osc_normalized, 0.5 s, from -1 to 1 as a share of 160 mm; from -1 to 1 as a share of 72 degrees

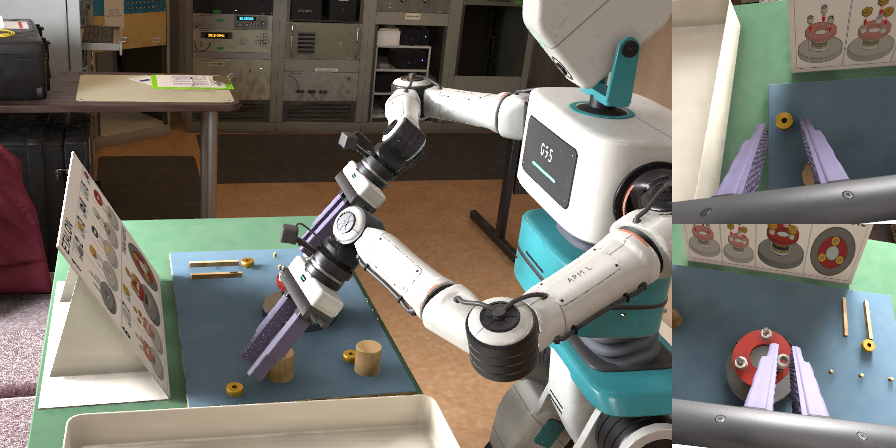R 500 -170 137, 63 5 -77, 7 -100 0, 15. L 608 110 66, 58 11 -80, 18 -98 0, 43. Base. Camera 690 1236 766, -16 -91 -38, -99 14 7

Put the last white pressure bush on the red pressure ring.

[-0.004, 0.006, -0.062, 0.000, 0.000, 0.000, 0.88, 0.000, 0.000, 0.000, 0.000, 0.000, 0.000, 0.34, 0.000, 0.000, 0.000]
